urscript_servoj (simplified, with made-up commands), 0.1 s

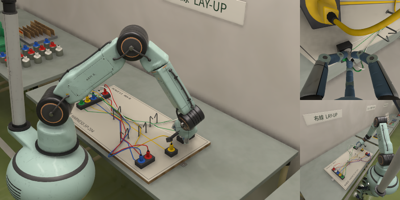R joints 46 39 106 59 55 -148, 425 -229 46, 41 51 -76, 41 64 65, 11, tips 0 -15 145, 11 5 145, -12 5 146. Torso joints 291. Base. Camera -595 -1128 1044, 58 63 -52, 73 -68 -1
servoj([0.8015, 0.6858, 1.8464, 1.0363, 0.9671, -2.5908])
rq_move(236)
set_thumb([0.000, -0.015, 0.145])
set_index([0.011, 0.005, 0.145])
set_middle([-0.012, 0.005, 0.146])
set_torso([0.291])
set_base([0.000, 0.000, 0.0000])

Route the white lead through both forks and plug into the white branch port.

servoj([0.7997, 0.7021, 1.8443, 1.0457, 0.9580, -2.6046])
rq_move(255)
set_thumb([0.000, -0.013, 0.144])
set_index([-0.011, 0.000, 0.133])
set_middle([0.009, 0.001, 0.135])
